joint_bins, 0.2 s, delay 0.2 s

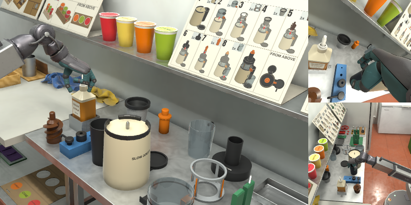R joints 14 113 138 -15 -79 24, 697 -198 233, 1 0 -100, 77 -64 1, 52, tips 15 15 122, 24 84 123, 6 80 123, -8 32 77, -18 32 70. Torso joints 457. Base. Camera -112 -1040 711, 77 49 -41, 56 -83 6

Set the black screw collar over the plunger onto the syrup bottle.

126 114 119 117 137 149 138 128 128 128 128 127 128 128 128 128 128 128 128 128 128 128 128 128 128 128
